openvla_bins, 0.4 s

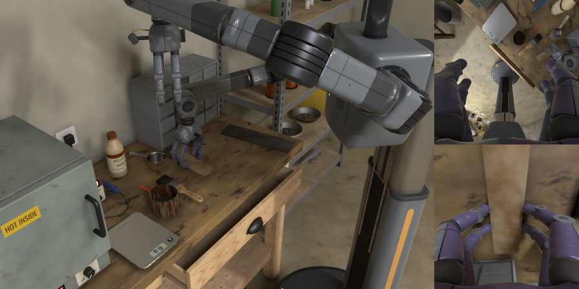R -117 61 1747, 2 84 54, -67 41 -62, 63, tips 22 -41 176, 22 41 176, -22 40 176, -22 -43 176. L -132 -163 1153, 2 84 54, -10 -53 84, 151, tips 22 88 176, 22 -88 176, -22 -88 176, -22 88 176. Camera 1889, -2 -84 -54

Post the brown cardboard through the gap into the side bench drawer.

147 137 115 127 95 107 100 128 127 128 128 131 128 128 130 127 128 127 127 128 128 128 128 128 128 255 128 128 128 128 128 128 128 128 128 128 128 128
